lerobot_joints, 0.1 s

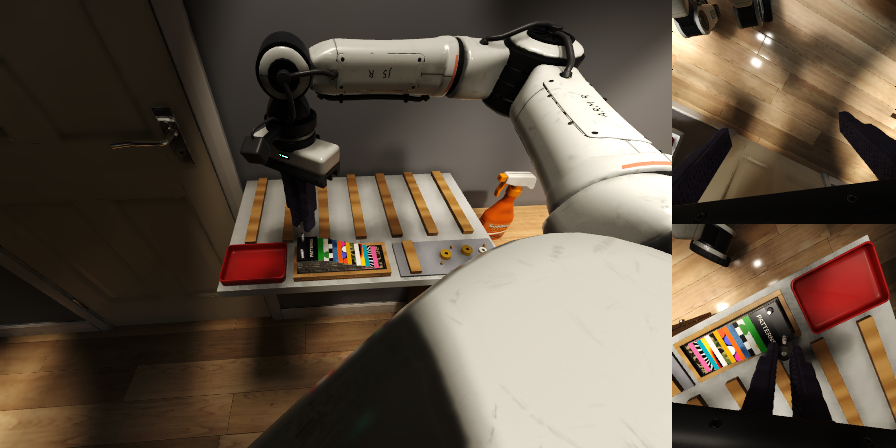R joints 101 52 -94 108 -83 92 -52, 439 -234 102, 0 0 -100, 95 31 0, 15. L joints 136 49 -112 104 121 -98 51, 405 245 254, 0 0 -100, 0 100 0, 128. Torso joints 357. Base. Head -40 46. Camera 131 -52 457, 53 -45 -72, -65 -76 0
{"right_j1.pos": 100.6, "right_j2.pos": 51.6, "right_j3.pos": -94.1, "right_j4.pos": 108.0, "right_j5.pos": -82.6, "right_j6.pos": 91.9, "right_j7.pos": -52.1, "right_grip.pos": 12, "left_j1.pos": 136.2, "left_j2.pos": 49.3, "left_j3.pos": -111.6, "left_j4.pos": 103.6, "left_j5.pos": 121.5, "left_j6.pos": -97.8, "left_j7.pos": 50.9, "left_grip.pos": 100, "t1.pos": 356.6, "forward.pos": 0.0, "left.pos": 0.0, "turn_left.pos": 0.0, "pan.pos": -40.4, "tilt.pos": 45.9}

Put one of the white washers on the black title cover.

{"right_j1.pos": 100.0, "right_j2.pos": 51.0, "right_j3.pos": -94.3, "right_j4.pos": 108.7, "right_j5.pos": -83.1, "right_j6.pos": 91.4, "right_j7.pos": -50.9, "right_grip.pos": 7, "left_j1.pos": 136.2, "left_j2.pos": 49.3, "left_j3.pos": -111.6, "left_j4.pos": 103.6, "left_j5.pos": 121.5, "left_j6.pos": -97.8, "left_j7.pos": 50.9, "left_grip.pos": 100, "t1.pos": 356.6, "forward.pos": 0.0, "left.pos": 0.0, "turn_left.pos": 0.0, "pan.pos": -40.4, "tilt.pos": 45.9}
